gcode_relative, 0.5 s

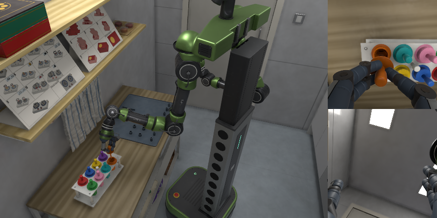R 304 -221 1352, 19 -1 98, -98 1 19, 126, tips 0 -75 146, 12 74 147, -12 74 147. L 367 530 979, -2 0 -100, -15 99 1, 3, tips 0 12 145, 12 -9 147, -12 -8 146. Base. Camera -518 1155 2122, 48 -61 -63, -78 -63 1

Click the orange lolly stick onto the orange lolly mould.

T2 G91 G1 X-0.2 Y-0.6 Z-24.6 A0.0 B0.0 C-0.5 S0.0
